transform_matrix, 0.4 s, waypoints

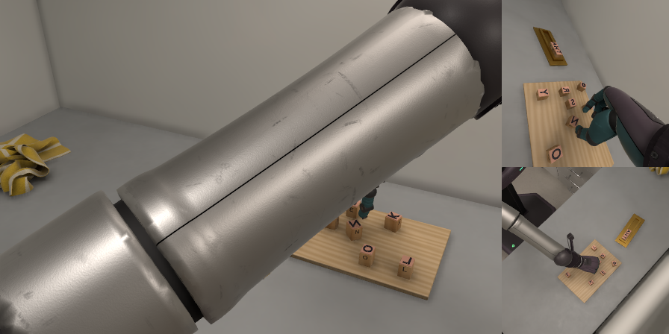R 706 -41 81, 0 0 -100, 76 65 0, 17, tips 15 24 124, 15 70 126, 6 43 74, -10 40 66, -22 39 59. Base. Camera -42 -206 589, 78 38 -50, 43 -90 -2
matrix: -0.655 0.756 -0.004 0.706 0.756 0.655 0.000 -0.041 0.002 -0.003 -1.000 0.081; gripper: 0.017; thumb: 0.015 0.024 0.124; index: 0.015 0.070 0.126; middle: 0.006 0.043 0.074; ring: -0.010 0.040 0.066; little: -0.022 0.039 0.059
base: 0.000 0.000 0.000

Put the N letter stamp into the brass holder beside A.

matrix: -0.662 0.750 0.004 0.707 0.750 0.662 -0.002 -0.039 -0.004 0.002 -1.000 0.056; little: -0.021 0.039 0.060
